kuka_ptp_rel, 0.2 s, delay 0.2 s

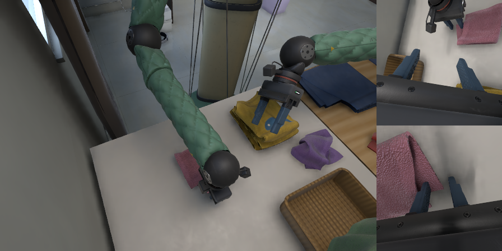R joints 36 12 -46 69 32 -93 -85, 813 -54 14, -6 -3 -100, 86 51 -7, 35. L joints 42 45 -77 122 8 -62 14, 672 76 208, 70 -27 -66, -71 -42 -57, 70. Torso joints 935. Base. Camera 1041 -117 716, -56 -4 -83, -10 99 2

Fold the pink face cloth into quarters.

R: PTP_REL {A1 0.25, A2 -0.19, A3 -0.01, A4 -0.54, A5 0.02, A6 0.15, A7 -0.17}
R: GRIP(25.0)
